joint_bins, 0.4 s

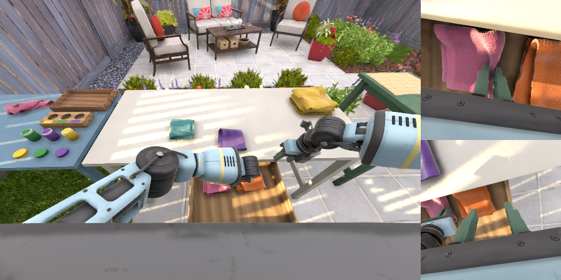R joints 115 61 -118 113 -102 53 55, 464 -295 859, 18 16 -97, 1 -99 -16, 48. L joints 84 -16 -110 56 -122 81 82, 442 -77 712, 21 28 -94, -1 -96 -29, 10. Torso joints 452. Base. Head 0 52. Camera 162 0 1361, 62 0 -78, 0 -100 0

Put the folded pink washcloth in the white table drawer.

128 128 128 128 128 128 128 112 126 128 130 122 127 117 123 16 128 128 128 128 128 128
